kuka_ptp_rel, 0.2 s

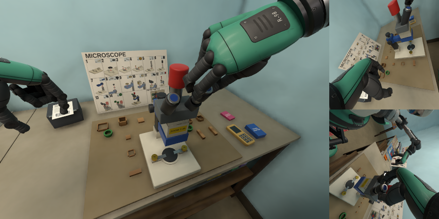R joints 137 80 -81 132 126 -71 -47, 369 -157 331, 52 3 -85, -12 99 -4, 22, tips 15 28 124, 24 65 125, 6 66 125, -10 42 56, -22 41 51. L joints 127 72 -87 125 107 -71 8, 430 162 262, 0 1 -100, -66 75 0, 34, tips 15 -13 124, 15 -80 126, 6 -44 74, -10 -40 66, -21 -39 59. Torso joints 184. Base. Head -14 26. Camera 182 -23 442, 76 -22 -60, -24 -97 5

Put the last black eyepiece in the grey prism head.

R: PTP_REL {A1 -0.77, A2 0.33, A3 -0.29, A4 0.15, A5 -0.12, A6 0.44, A7 -1.08}
R: GRIP(7.8)
L: GRIP(34.3)
